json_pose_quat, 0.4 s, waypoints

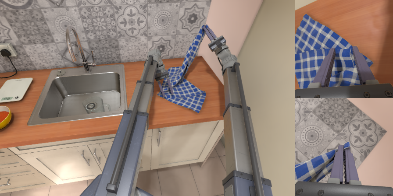R 959 323 1248, 39 82 42, 57 -57 59, 3. L 654 357 948, -13 -53 -84, -66 68 -33, 40. Camera 27 49 1611, 56 41 -72, 59 -81 0
{"right": {"position": [0.959, 0.323, 1.248], "rotation": [0.176, -0.327, -0.426, -0.825], "gripper": 0.003}, "left": {"position": [0.654, 0.357, 0.948], "rotation": [0.156, 0.323, -0.902, 0.239], "gripper": 0.040}}

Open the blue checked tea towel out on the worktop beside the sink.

{"right": {"position": [0.959, 0.322, 1.248], "rotation": [0.176, -0.327, -0.427, -0.824], "gripper": 0.000}, "left": {"position": [0.677, 0.352, 0.927], "rotation": [0.169, 0.414, -0.889, 0.100]}}
